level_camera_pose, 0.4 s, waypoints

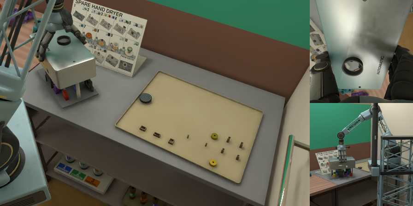R -323 771 1036, -1 100 -1, -81 -1 -58, 152, tips 0 -99 172, 30 96 174, 0 97 174, -30 97 174. Base. Camera 1823, 7 72 69, 100 -9 0
R419693509499600499419499442152t500500500i500500500m500500500r500500500 B500500500

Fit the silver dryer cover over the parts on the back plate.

R419702509t500530511i500484507m500487505r500482507
